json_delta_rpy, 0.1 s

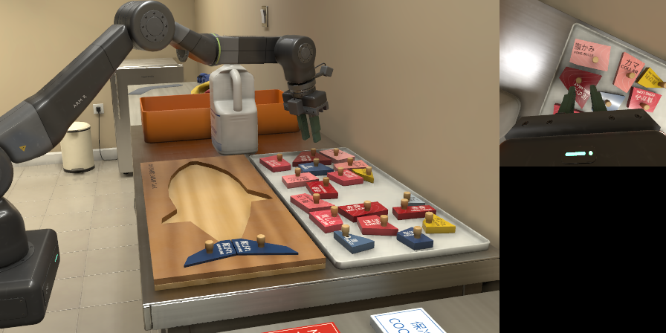R 795 256 77, 22 12 -97, 49 -87 0, 27. Base. Camera 372 -1033 417, 19 94 -30, 98 -20 -2

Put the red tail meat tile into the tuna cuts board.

{"arm": {"position": {"x": 2.8, "y": 4.3, "z": -5.8}, "rotation": {"roll": 0.2, "pitch": -0.3, "yaw": 0.0}}}
